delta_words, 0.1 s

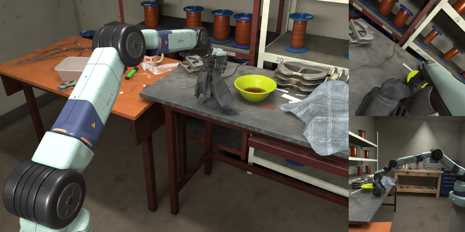R 129 581 1252, 10 98 14, 60 -18 78, 0, tips 16 38 123, 21 54 127, 5 53 126, -13 47 121, -28 49 110. Camera 1471, -2 53 85, 100 4 0

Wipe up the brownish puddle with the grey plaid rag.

R right 54 up 9 near 34 tipnear 1 cw 1 close 1t506542475i497471485m500485492r500501500l500500500
